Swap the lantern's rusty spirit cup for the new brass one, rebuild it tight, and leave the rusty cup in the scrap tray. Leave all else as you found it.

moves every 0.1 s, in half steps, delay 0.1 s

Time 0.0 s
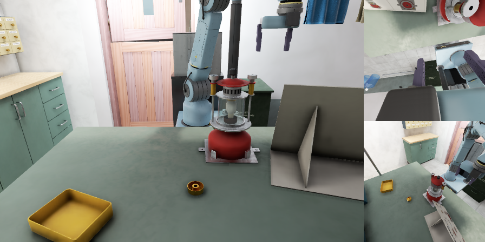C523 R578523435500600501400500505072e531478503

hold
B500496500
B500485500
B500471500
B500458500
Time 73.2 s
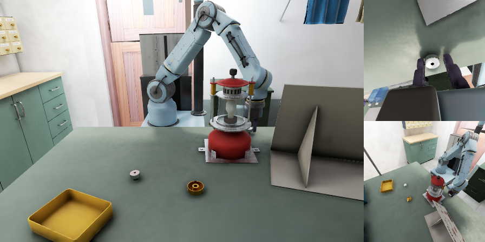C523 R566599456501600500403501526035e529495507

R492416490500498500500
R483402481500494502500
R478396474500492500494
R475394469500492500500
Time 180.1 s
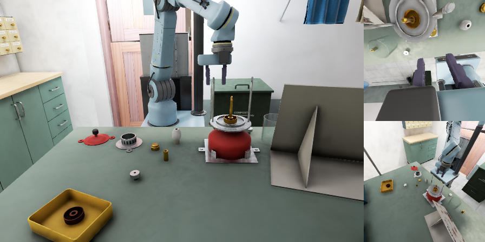C523 R530550442501599488400500498040e486476513

R411574498508462501500
R413578499508460503500
R413580499507458505500
R419576498508460503500
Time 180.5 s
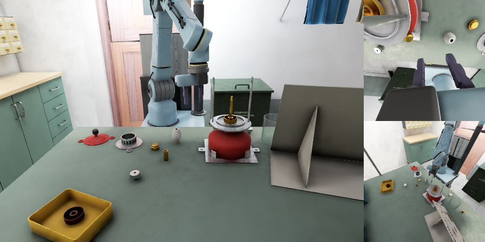C523 R511567441502600495405500469040e482476512

R429570499508466503500
R449556499506476503500
R476542500502488502500
R494524501500496502500
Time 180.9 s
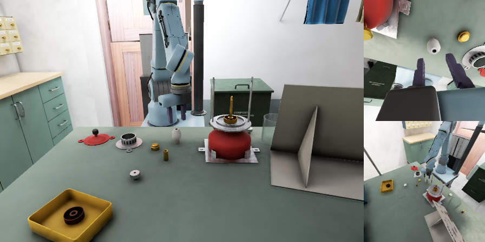C523 R497581441501600500414501448040e481478504

R500510500
hold
hold
R500510500
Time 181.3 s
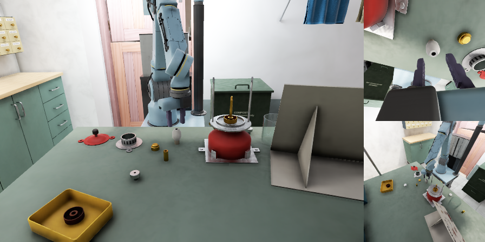C523 R497583441500600500415500448040e481479502

R500522500
R500538498
R498548500
R496540497
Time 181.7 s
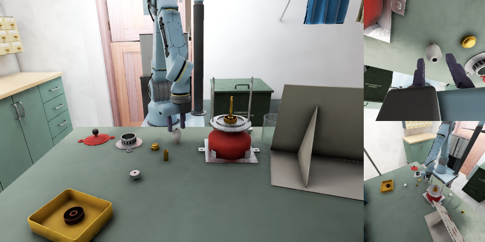C523 R497589441500600500415500448040e482480499

R494526497
R496514497
hold
hold
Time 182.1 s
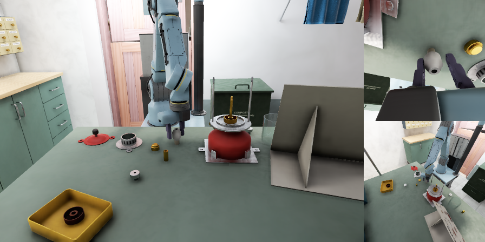C523 R496595441500600500415500448040e483482494

R500500500500500500487
hold
hold
hold
hold
